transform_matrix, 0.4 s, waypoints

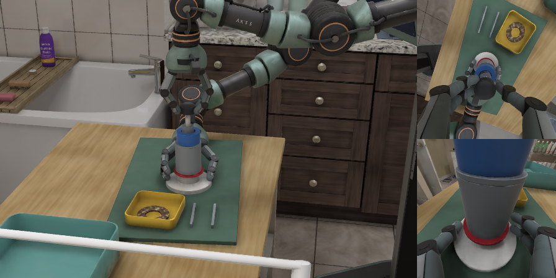R 659 46 34, 33 85 -41, 94 -32 10, 84, tips 0 -52 145, 12 50 146, -12 50 147. L 662 52 208, 0 -1 -100, 99 -11 0, 30, tips 0 24 145, 12 -20 145, -12 -26 146. Base. Camera 1071 1344 757, -30 -85 -42, -94 34 0
right matrix: 0.041 0.943 0.330 0.659 0.419 -0.316 0.851 0.046 0.907 0.104 -0.408 0.034; gripper: 0.084; thumb: 0.000 -0.052 0.145; index: 0.012 0.050 0.146; middle: -0.012 0.050 0.147
left matrix: 0.106 0.994 0.001 0.662 0.994 -0.106 -0.006 0.052 -0.005 0.002 -1.000 0.208; gripper: 0.030; thumb: 0.000 0.024 0.145; index: 0.012 -0.020 0.145; middle: -0.012 -0.026 0.146
base: 0.000 0.000 0.000

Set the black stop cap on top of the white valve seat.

right matrix: 0.040 0.943 0.329 0.657 0.432 -0.313 0.845 0.045 0.901 0.108 -0.421 0.025; gripper: 0.086; thumb: 0.000 -0.053 0.146; index: 0.012 0.051 0.147
left matrix: 0.007 1.000 -0.001 0.664 1.000 -0.007 -0.005 0.051 -0.005 -0.001 -1.000 0.207; gripper: 0.049; thumb: 0.000 0.032 0.146; index: 0.012 -0.032 0.146; middle: -0.012 -0.035 0.147
